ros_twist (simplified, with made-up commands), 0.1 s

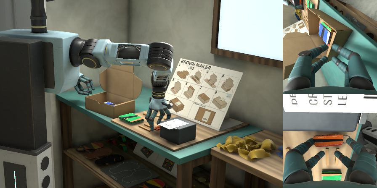R 329 -428 897, 0 1 -100, -88 48 0, 76, tips 19 -44 130, 19 48 131, -19 20 129, -19 -22 129. L 578 54 939, 0 -81 -59, 1 59 -81, 9, tips 19 13 131, 19 -13 131, -19 -13 131, -19 13 131. Base. Camera -1336 -968 1561, 90 34 -28, 35 -93 2

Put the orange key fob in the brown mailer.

right_twist: {linear: {x: 0.058, y: 0.112, z: 0.110}, angular: {x: 0.00, y: 0.00, z: -0.36}}
right_gripper: {position: 0.061}
right_thumb: {thumb_x: 0.000, thumb_y: 0.000, thumb_z: 0.000}
right_index: {index_x: 0.000, index_y: 0.000, index_z: 0.000}
right_middle: {middle_x: 0.000, middle_y: 0.000, middle_z: 0.000}
right_ring: {ring_x: 0.000, ring_y: 0.000, ring_z: 0.000}
left_twist: {linear: {x: 0.000, y: 0.000, z: 0.000}, angular: {x: 0.00, y: 0.00, z: 0.00}}
left_gripper: {position: 0.010}
left_thumb: {thumb_x: 0.000, thumb_y: 0.000, thumb_z: 0.000}
left_index: {index_x: 0.000, index_y: 0.000, index_z: 0.000}
left_middle: {middle_x: 0.000, middle_y: 0.000, middle_z: 0.000}
left_ring: {ring_x: 0.000, ring_y: 0.000, ring_z: 0.000}
cmd_vel: {linear: {x: 0.000, y: 0.000}, angular: {z: 0.00}}
